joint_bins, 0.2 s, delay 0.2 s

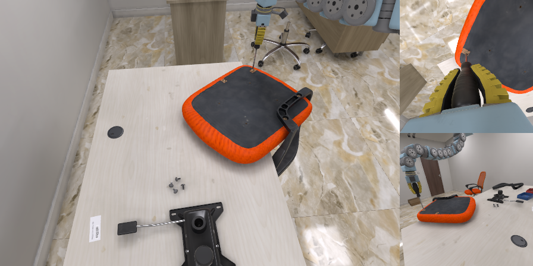R joints 17 23 -8 7 -6 -31 -63, 796 -69 241, 1 0 -100, -87 49 -1, 18. Torso joints 427. Base. Camera -20 592 854, 57 -25 -78, -43 -90 -2

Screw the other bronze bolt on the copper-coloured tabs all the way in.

117 127 136 129 134 127 211 12 128 128 128 128
